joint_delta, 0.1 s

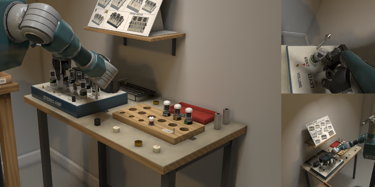R joints 50 12 -64 100 24 -84 48, 527 120 915, 0 1 -100, 93 37 0, 18, tips 15 29 124, 24 61 125, 6 63 124, -9 40 60, -20 37 55. Torso joints 727. Base. Camera -825 -877 1361, 87 38 -31, 40 -92 1

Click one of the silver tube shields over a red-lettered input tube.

R499499499496500502499485t503524491i498488496m500490496r500500499l501500500 B500500500
